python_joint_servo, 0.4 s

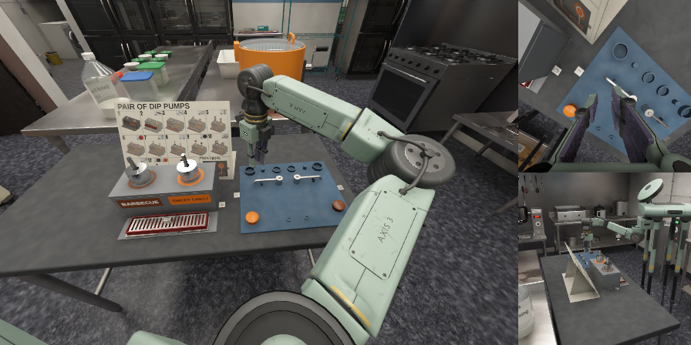R joints 31 104 -76 100 -73 100 10, 679 176 946, -1 1 -100, 88 -47 -1, 23. Torso joints 601. Base. Camera 235 25 1335, 69 22 -69, 30 -95 0
arm.servo_j([0.546, 1.820, -1.333, 1.750, -1.272, 1.749, 0.183])
arm.gripper.move(0.023)
torso.move(0.601)
base.move(0.000, 0.000, 0.000)

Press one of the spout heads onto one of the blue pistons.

arm.servo_j([0.665, 1.759, -1.402, 1.732, -1.353, 1.703, -0.731])
